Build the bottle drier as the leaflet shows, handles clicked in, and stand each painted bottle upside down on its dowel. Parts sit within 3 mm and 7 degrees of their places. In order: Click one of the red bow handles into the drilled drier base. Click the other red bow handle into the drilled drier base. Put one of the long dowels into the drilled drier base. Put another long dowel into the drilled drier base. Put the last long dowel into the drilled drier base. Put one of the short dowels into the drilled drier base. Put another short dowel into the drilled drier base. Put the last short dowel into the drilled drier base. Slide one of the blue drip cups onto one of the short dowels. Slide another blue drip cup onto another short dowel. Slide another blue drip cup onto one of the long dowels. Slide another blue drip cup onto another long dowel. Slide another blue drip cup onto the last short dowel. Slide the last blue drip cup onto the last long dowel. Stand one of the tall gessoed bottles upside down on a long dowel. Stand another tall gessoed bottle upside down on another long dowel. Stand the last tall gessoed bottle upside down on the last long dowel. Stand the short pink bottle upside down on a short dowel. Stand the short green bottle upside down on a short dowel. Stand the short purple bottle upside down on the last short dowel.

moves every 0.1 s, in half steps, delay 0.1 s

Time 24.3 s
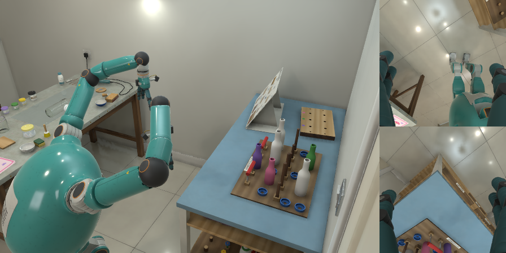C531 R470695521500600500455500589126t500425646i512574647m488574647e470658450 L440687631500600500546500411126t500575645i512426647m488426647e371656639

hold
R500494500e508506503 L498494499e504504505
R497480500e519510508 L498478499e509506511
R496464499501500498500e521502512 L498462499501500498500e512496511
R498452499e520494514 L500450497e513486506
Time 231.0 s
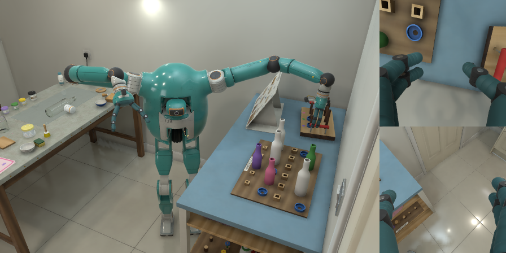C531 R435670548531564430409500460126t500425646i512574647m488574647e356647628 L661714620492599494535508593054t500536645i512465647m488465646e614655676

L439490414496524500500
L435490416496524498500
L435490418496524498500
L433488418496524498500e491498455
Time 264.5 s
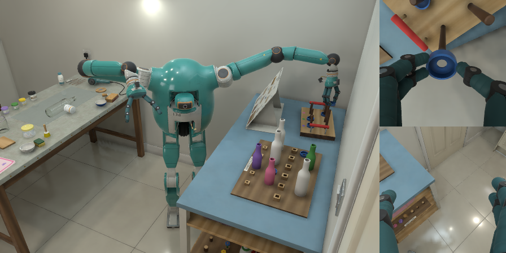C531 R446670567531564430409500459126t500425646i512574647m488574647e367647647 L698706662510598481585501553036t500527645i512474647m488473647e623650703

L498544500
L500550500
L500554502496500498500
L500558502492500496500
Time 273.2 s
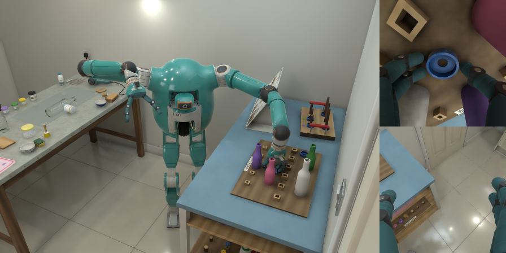C531 R446670567531564430409500459126t500425646i512574647m488574647e367647647 L600750568497599512403500477047t500532646i512467646m488470646e601680634

Lt500495500i500505500m500505500
Lt500495500i500505500m500505500
Lt500499500i500505500m500501500
Li500505500
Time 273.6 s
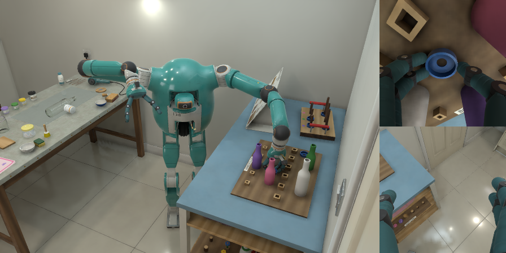C531 R446670567531564430409500459126t500425646i512574647m488574647e367647647 L599750568497599512403500477038t500527646i512471646m488474647e601680634

Lt500496499i500501500m500503499
Lt500492498i500503499m500505499
Lt500491498m500506499
Li500504499
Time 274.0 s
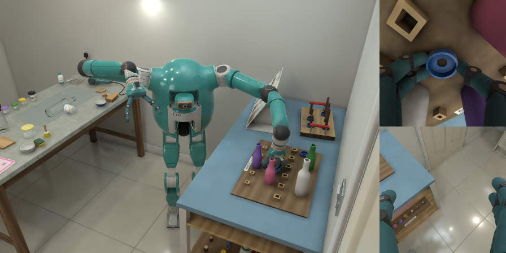C531 R446670567531564430409500459126t500425646i512574647m488574647e367647647 L599750568497599512403500477036t500527646i512472647m488474647e601680634

Li500505499
hold
hold
L502478500
L500452500
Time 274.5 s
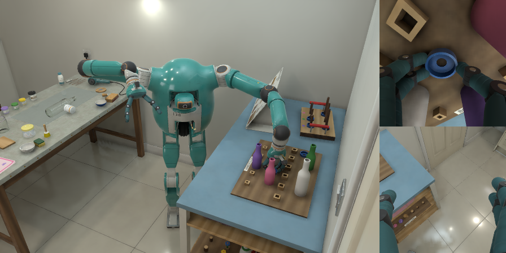C531 R446670567531564430409500459126t500425646i512574647m488574647e367647647 L599750568497599512403500477036t500526646i512472646m488474647e601680634

L500424498
L500408500
L500398500
L502398500502496500500
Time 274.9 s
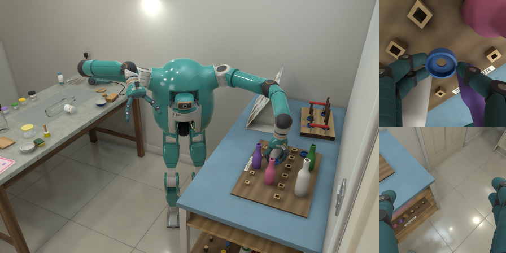C531 R446670567531564430409500459126t500425646i512574647m488574647e367647647 L599732568497599511403500477036t500526646i512472646m488474647e602673635

L506398500502474498500
L512402505500452494500
L523420511500440494500
L535438516500436496500
